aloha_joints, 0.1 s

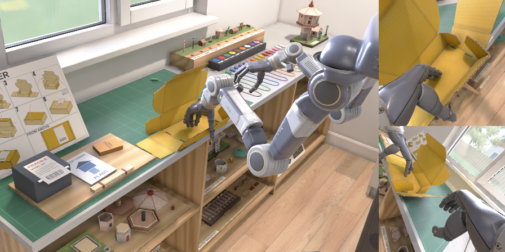R joints 33 25 -13 85 56 -76 -57, 563 -233 856, 29 25 -92, 71 59 38, 49, tips 15 15 124, 21 79 125, 4 79 126, -12 79 121, -28 81 109. L joints 1 29 -23 82 10 -77 3, 548 62 790, -10 3 -99, -93 34 10, 96, tips 15 10 123, 21 -103 125, 4 -103 125, -13 -104 122, -28 -102 103. Torso joints 547. Base. Camera -199 1167 1572, 51 -70 -50, -78 -62 6
[0.016, 0.506, -0.395, 1.423, 0.176, -1.343, 0.047, 1.00, 0.015, 0.010, 0.123, 0.021, -0.103, 0.125, 0.004, -0.103, 0.125, -0.013, -0.104, 0.122, -0.028, -0.102, 0.103, 0.573, 0.436, -0.224, 1.484, 0.970, -1.323, -0.987, 0.51, 0.015, 0.015, 0.124, 0.021, 0.079, 0.125, 0.004, 0.079, 0.126, -0.012, 0.079, 0.121, -0.028, 0.081, 0.109, 0.547, 0.000, 0.000, 0.000]

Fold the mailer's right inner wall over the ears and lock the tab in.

[0.028, 0.500, -0.396, 1.376, 0.203, -1.293, -0.013, 1.00, 0.015, 0.010, 0.123, 0.021, -0.103, 0.125, 0.004, -0.103, 0.125, -0.012, -0.104, 0.122, -0.028, -0.102, 0.103, 0.608, 0.405, -0.193, 1.363, 1.140, -1.344, -1.237, 0.56, 0.015, 0.013, 0.124, 0.021, 0.081, 0.125, 0.004, 0.080, 0.126, -0.012, 0.081, 0.121, -0.028, 0.083, 0.109, 0.547, 0.000, 0.000, 0.000]
